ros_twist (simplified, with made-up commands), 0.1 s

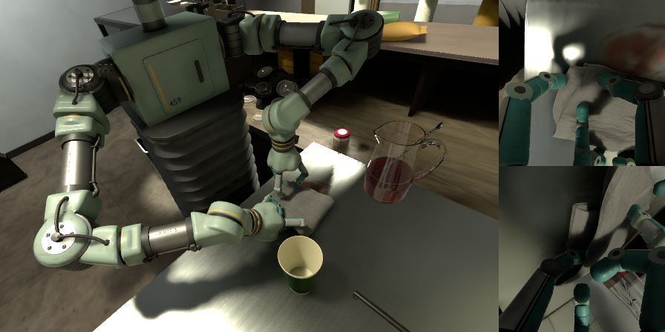R 462 35 938, -3 72 -69, -8 69 72, 10, tips 0 0 147, 16 10 108, -17 10 108. L 365 114 936, 4 -4 -100, 56 83 -1, 45, tips 0 30 147, 25 -15 146, -28 -15 147. Camera 769 -218 1519, -65 35 -68, 59 79 -15

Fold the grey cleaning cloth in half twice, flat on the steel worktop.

right_twist: {linear: {x: 0.012, y: 0.003, z: 0.007}, angular: {x: 0.00, y: 0.00, z: 0.00}}
right_gripper: {position: 0.010}
right_thumb: {thumb_x: 0.000, thumb_y: 0.000, thumb_z: 0.000}
right_index: {index_x: 0.000, index_y: 0.000, index_z: 0.000}
right_middle: {middle_x: 0.000, middle_y: 0.000, middle_z: 0.000}
left_twist: {linear: {x: -0.020, y: 0.000, z: -0.001}, angular: {x: 0.00, y: 0.00, z: 0.00}}
left_gripper: {position: 0.048}
left_thumb: {thumb_x: 0.000, thumb_y: 0.000, thumb_z: 0.000}
left_index: {index_x: 0.000, index_y: 0.000, index_z: 0.000}
left_middle: {middle_x: 0.015, middle_y: 0.003, middle_z: 0.002}
